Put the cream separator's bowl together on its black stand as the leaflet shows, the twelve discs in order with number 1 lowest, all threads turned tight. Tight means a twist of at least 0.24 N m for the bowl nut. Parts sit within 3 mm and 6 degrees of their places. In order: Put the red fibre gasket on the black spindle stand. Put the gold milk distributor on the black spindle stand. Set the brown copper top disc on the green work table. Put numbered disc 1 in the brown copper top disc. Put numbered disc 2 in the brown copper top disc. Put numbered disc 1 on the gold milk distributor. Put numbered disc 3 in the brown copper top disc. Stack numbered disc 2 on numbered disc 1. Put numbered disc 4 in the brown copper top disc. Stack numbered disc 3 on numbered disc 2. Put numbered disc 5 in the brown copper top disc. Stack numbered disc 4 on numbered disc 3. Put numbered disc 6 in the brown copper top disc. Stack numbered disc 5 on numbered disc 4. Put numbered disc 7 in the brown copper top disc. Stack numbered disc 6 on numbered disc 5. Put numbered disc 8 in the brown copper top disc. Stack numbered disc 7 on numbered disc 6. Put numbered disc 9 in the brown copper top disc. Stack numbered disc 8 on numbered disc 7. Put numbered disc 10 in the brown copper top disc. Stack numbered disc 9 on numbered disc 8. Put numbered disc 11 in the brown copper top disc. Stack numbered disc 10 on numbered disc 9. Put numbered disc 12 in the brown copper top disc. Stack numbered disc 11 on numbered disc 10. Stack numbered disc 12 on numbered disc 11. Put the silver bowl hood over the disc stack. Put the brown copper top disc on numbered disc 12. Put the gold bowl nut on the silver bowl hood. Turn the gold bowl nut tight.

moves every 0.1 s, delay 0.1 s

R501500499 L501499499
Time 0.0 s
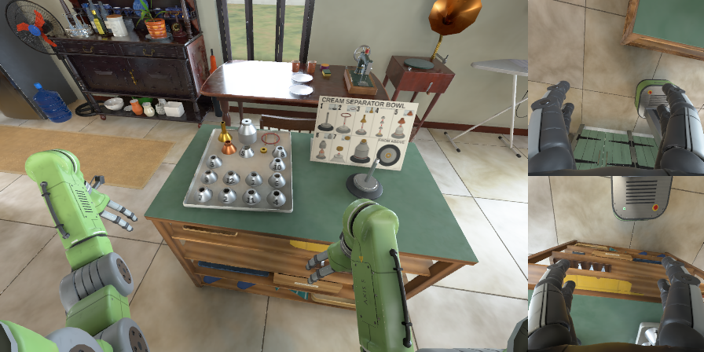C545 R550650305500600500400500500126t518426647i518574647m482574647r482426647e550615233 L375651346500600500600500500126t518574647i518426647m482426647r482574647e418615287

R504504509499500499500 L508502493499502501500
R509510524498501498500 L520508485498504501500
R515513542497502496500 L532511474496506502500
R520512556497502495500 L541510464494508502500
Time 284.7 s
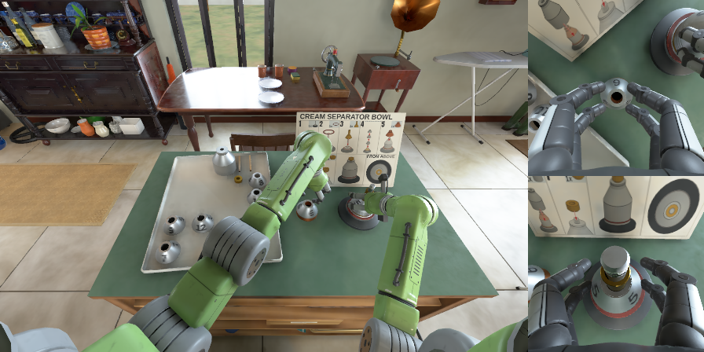C545 R590653370497571571600500504070t519457647i518543647m482545646r482455647e557627259 L542645372518596521576500435029t518523646i518477647m482477647r482523646e487595296

hold
hold
hold
Rt500494500i500507499m500478497r500521497 L496490498
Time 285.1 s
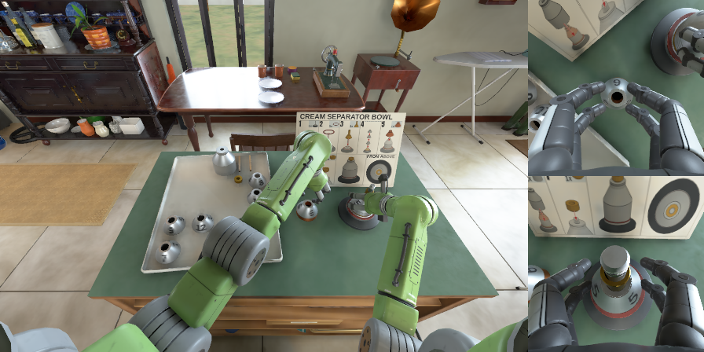C545 R590653370497571571600500504070t519457647i518543647m482545646r482455647e557627259 L542645372518596521576500435029t518523646i518477647m482477647r482523646e487595296

Rt500488500i500512500m500485500r500514500 L490483496
Rt500484500i500516500m500493502r500506502 L474486491500499498500
Rt500486500i500515500m500499503r500500503 L458495485500499497500
Rt500491500m500502502r500498502 L447502482500499496500
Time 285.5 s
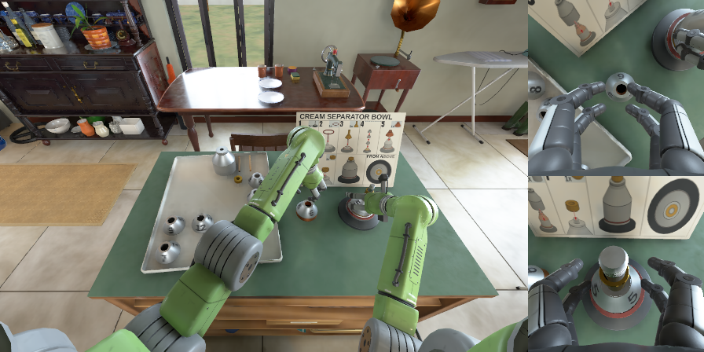C545 R589652370497571571600501504105t519439647i518560647m482546649r482453649e557627259 L530641368520595522576499435029t518523646i518477647m482477647r482523646e480597291

Rm500505501r500495501 L445504482500499496500
Rt500498500m500508500r500492500 L445506482500499496500
R500498499m500511499r500488498 L446506482500500497500
R500490499t500501500m500512498r500489498 L446506482500500497500
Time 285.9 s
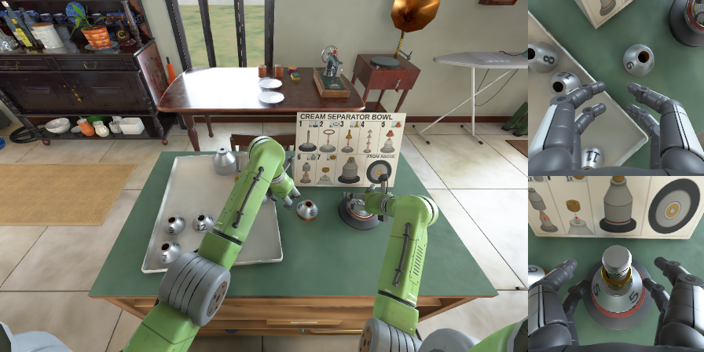C545 R590653371497571571600500504110t519436647i518563647m482554649r482446649e558627259 L511643362525594523577495436029t518523646i518477647m482477647r482523646e466605279

R500479499t500501500m500509498r500492498 L445506482500499497500
R499464499 L445506481499499496500
R498453499 L445506481499499496500
R494447499 L445506482500499496500
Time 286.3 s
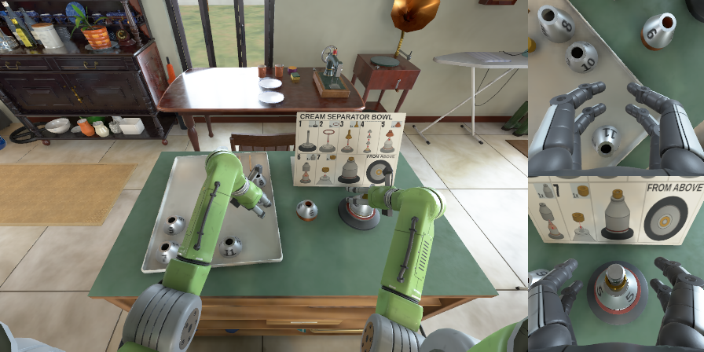C545 R590640371497570571600500504109t519437647i518563647m482562647r482438647e559623262 L489645355530592524577491437029t518523646i518477647m482477647r482523646e456609268

R489448500 L445506482500499497500
R475457500r500499500 L445506482500499497500
R461469500 L446506482500499497500
R450482500 L445506482500499496500
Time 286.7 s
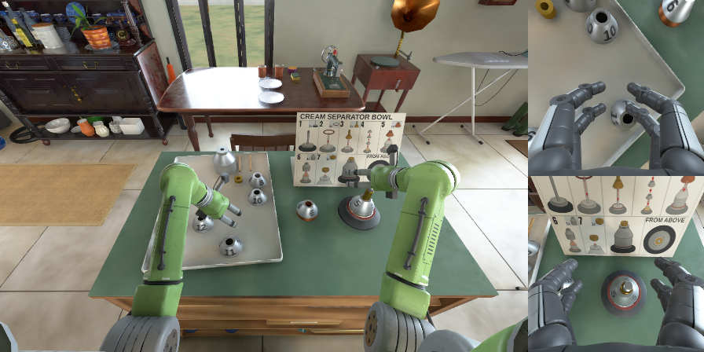C545 R580622371497570571600500503110t519437647i518563647m482562647r482437647e558617264 L467647349535590525578487438029t518523646i518477647m482477647r482523646e449611259

R446490501 L445506482500499496500
R444494501 L446506482500499497500
R445495501 L446506482500500497500
R446501500500499500500 L446506482500500497500
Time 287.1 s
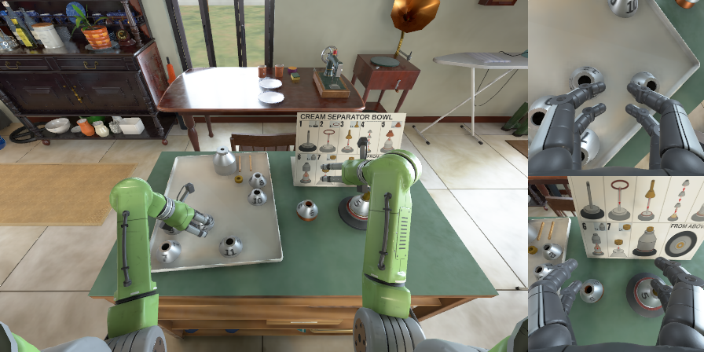C545 R558619372498571571600500503110t519437647i518563647m482562647r482437647e552616263 L446650342540588526577483439029t518523646i518477647m482477647r482523646e446612255

R450509500 L446506482500499497500
R463526500 L449505482500499497500
R477541500 L452506484500499497500
R491551499 L466510488500499498500
